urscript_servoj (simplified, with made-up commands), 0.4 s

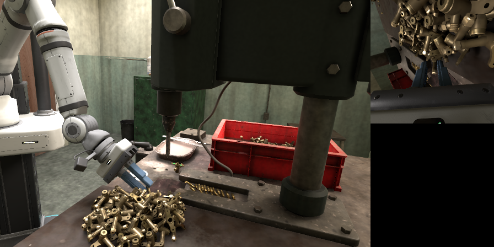R joints -33 47 112 154 34 103, 581 405 40, 51 62 -60, -41 -44 -80, 19. Torso joints 451. Camera 1141 238 364, -87 43 -26, 43 90 5
servoj([-0.5798, 0.8151, 1.9536, 2.6922, 0.5849, 1.8057])
rq_move(210)
set_torso([0.451])

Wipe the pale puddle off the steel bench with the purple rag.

servoj([-0.5854, 0.7575, 2.0366, 2.6835, 0.6061, 1.6935])
rq_move(203)
